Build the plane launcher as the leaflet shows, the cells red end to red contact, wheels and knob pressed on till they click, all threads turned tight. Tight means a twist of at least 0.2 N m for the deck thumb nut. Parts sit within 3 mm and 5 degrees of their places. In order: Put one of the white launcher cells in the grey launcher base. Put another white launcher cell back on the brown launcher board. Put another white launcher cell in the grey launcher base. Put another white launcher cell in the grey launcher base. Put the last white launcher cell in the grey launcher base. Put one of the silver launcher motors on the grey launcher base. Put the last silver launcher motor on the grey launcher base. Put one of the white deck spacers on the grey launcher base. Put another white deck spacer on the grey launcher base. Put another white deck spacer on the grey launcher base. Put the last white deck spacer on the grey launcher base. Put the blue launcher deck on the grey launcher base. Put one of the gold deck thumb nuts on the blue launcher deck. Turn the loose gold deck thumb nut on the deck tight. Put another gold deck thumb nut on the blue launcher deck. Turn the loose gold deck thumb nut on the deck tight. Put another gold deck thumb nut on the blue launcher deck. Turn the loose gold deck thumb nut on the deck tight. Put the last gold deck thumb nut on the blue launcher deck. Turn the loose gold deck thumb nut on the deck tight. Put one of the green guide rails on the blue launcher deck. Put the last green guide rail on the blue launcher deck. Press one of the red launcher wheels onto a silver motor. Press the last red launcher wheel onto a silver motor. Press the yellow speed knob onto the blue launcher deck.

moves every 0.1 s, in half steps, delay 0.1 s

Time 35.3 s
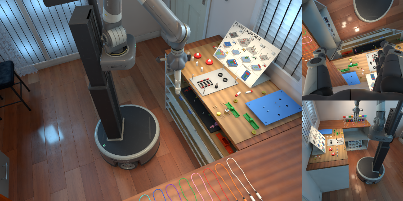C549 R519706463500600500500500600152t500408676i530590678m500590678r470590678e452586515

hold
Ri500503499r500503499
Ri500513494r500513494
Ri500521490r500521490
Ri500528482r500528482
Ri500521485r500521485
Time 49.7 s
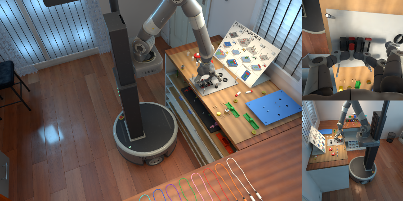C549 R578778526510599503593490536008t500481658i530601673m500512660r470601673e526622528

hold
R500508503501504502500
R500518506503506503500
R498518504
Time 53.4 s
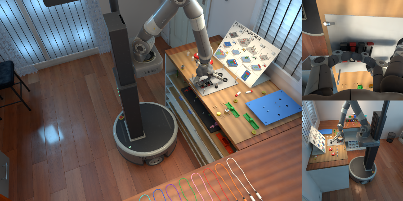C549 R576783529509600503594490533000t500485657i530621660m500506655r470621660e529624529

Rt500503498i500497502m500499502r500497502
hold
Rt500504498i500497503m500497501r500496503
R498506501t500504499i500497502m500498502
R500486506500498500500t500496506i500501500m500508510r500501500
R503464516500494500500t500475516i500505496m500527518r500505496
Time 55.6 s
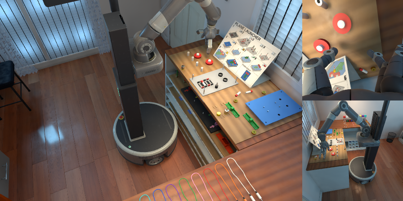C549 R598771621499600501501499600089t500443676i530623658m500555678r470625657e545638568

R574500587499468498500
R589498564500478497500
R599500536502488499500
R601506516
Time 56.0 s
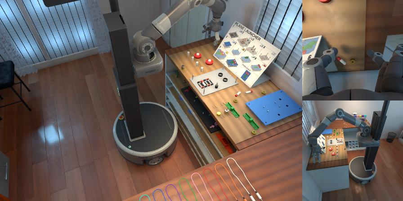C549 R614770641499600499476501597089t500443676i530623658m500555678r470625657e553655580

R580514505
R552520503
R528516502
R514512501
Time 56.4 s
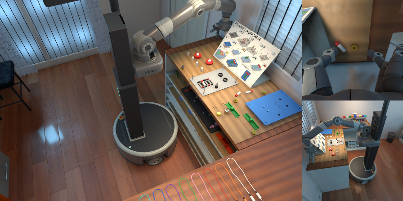C549 R631773643498600500474500597089t500443676i530623658m500555678r470625657e559672585

R506506500
hold
hold
R500510500
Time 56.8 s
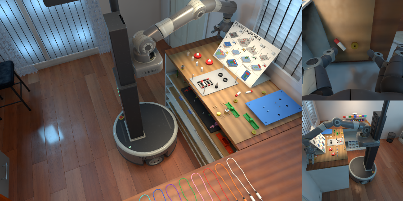C549 R633775644499600500475500597089t500443676i530623658m500555678r470625657e560675586

R502522499500498497500
R502526499
R500522500
R498514501
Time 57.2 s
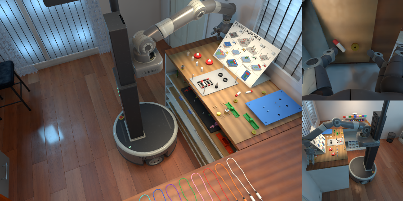C549 R633779644501600500474500596089t500443676i530623658m500555678r470625657e560676586

R497504503
R491496505
R487494509
R485494510
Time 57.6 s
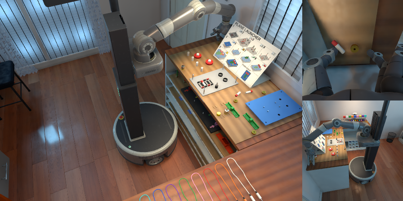C549 R632781644501600500474500597089t500442676i530623658m500555678r470625657e560676586

R485494510
R485496510
R485496510
R484496511
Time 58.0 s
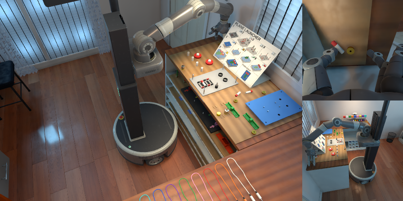C549 R629779647501600500474500597089t500442676i530623658m500555678r470625657e559673587

R484498511
R485500510
R485502510
R484504511e502500499
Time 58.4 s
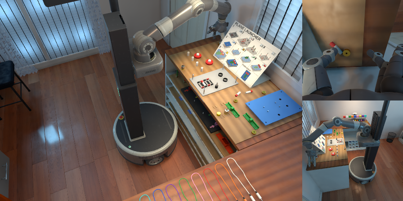C549 R625779649501600500474500596089t500442676i530623658m500555678r470625657e558671588

R484506511e502500499
R488508508t500501500
R490508506
hold
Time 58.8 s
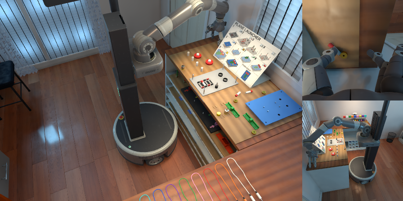C549 R622779651501600499474501596090t500441676i530623658m500555678r470625657e557670588

Rt500502500
hold
hold
hold
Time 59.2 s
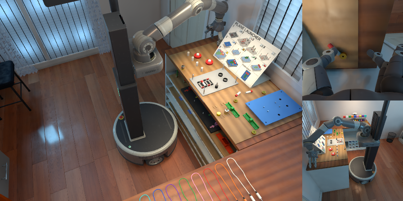C549 R621779652501600499474502597089t500442676i530623658m500555678r470625657e557670589

hold
R502494493503492503500t500509501m500491500
R504482483503480503500t500513495m500488494
R511486467503462500500t500512494m500488493
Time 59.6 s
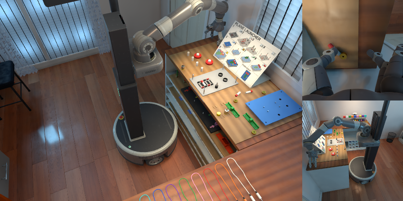C549 R621779651500600499472501596087t500444676i530623658m500554678r470625657e557670588

R515498453502446499500t500511489m500487485
R515506450500438500500t500512486m500488487
R514508451500440500500t500512487m500489490
R512512461501452502500m500490496
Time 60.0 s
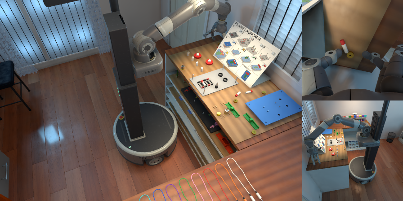C549 R624777642501600500438501578053t500459666i530623658m500536664r470625657e559667580

R510514475500466500500m500492499
R508512491500482500500t500502499
R503508500t500502501
R501504502t500505502
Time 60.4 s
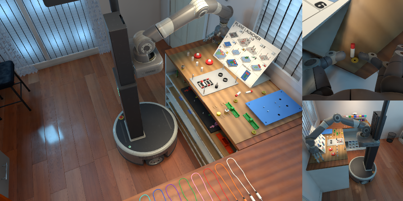C549 R626780637501600501419500558034t500469656i530623658m500526660r470625657e561667575

Rt500500501i500501499m500497499
Rt500503499i500498501m500491496r500497502
Rt500501500i500501499m500498499r500500499
R500502500t500506498i500499500m500493497r500497502
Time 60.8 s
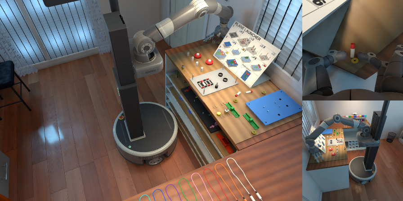C549 R627781637500600501419500558028t500470657i530622659m500522659r470624658e562668576

R498512501498500501500t500503501i500503497m500505502r500503498
R497522503i500505496
R498526501t500500501
R500522500
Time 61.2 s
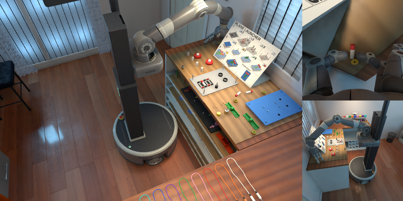C549 R626783637500600500419500558024t500474657i530619662m500522659r470625657e562670577

R500514500i500505496
R497508500
R499504498i500502498
hold
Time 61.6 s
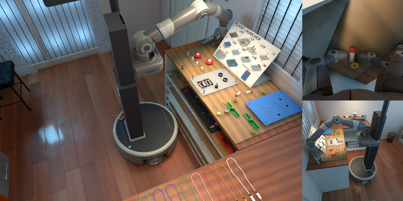C549 R626787637500600500419500558026t500474658i530624658m500524660r470625657e563672577

R500502500
hold
Rt500504501m500496501
Rt500505500
Rm500495500
Rt500504500m500495500
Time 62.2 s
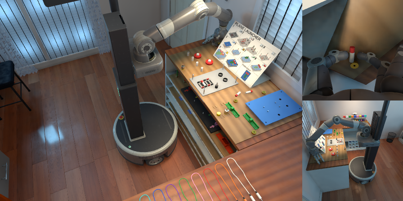C549 R626787637500600500419500558022t500477658i530625657m500522660r470625657e563672577

Rt500503500m500495500
Rm500495500
Rt500503500m500495500
Rt500503500m500495500
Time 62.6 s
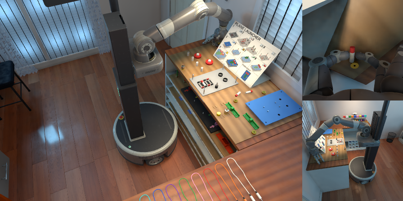C549 R626787637500600500419500558014t500480658i530625657m500517660r470625657e563672577

Rt500504500m500495500
Rt500504500m500499500
Rt500500499i500499501m500498499r500499501
Rt500502498i500494505m500495497r500496504
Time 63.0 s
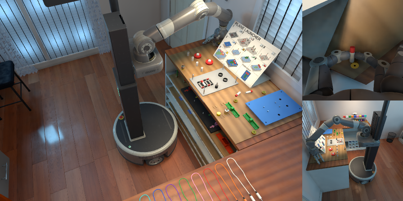C549 R626787637500600500419500558009t500482658i530625657m500515660r470625657e563672577

Rt500501498i500493506r500492507
Rt500503499i500493506r500491507
R500500500i500492506r500492507
R500492500t500503499r500493505
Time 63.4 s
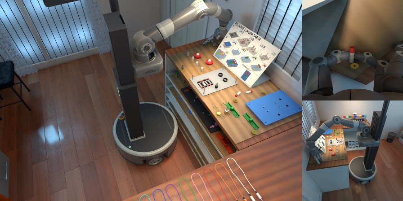C549 R626787637500600500419500558009t500481658i530620661m500513659r470617664e563672577

R499484498i500492506r500492505
R492474499i500492506
R477466501i500492505r500493504
R445466500i500493505r500493504
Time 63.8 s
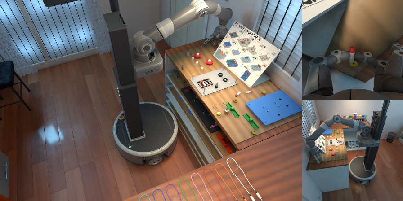C549 R625783637500600500419500558009t500481658i530611668m500513659r470608669e562669576

R412472499i500495503r500493504
R390482497i500495503r500494503
R383492495498504501500i500498501
R382496485498520501500i500498501
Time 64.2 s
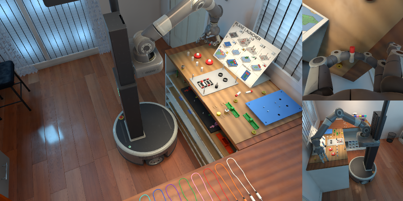C549 R604778637501600500419500559009t500481658i530604672m500513659r470601673e555654573

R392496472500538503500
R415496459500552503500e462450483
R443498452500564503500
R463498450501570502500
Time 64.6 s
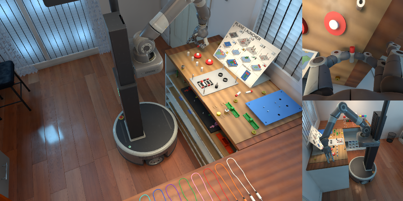C549 R583777630500600500442500582009t500481658i530603673m500513659r470600674e545640571

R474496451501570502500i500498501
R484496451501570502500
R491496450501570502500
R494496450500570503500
